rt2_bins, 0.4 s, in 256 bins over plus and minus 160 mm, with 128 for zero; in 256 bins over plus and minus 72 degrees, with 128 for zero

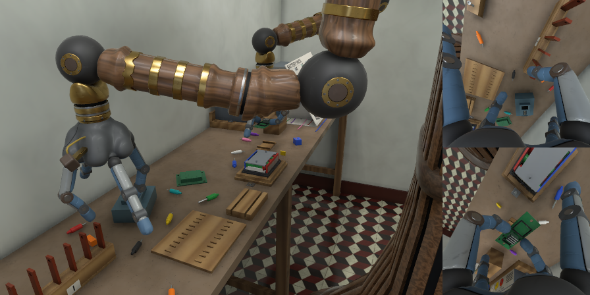R 461 -255 119, 0 -1 -100, 100 -10 0, 35, tips 0 -29 163, 127 0 173, 0 26 163, -119 0 176. L 523 419 159, 1 0 -100, 36 93 0, 71, tips 0 45 179, 146 0 158, 0 -45 179, -144 0 160. Base. Camera 35 820 513, 46 -80 -39, -88 -47 -5

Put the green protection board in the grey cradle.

0 107 197 127 128 128 134 229 128 128 128 128 128 128 128 128 128 130 128 129 128 128 128 128 128 128 163 128 128 128 128 128 128 128 128 128 128 128 128 128 128 128
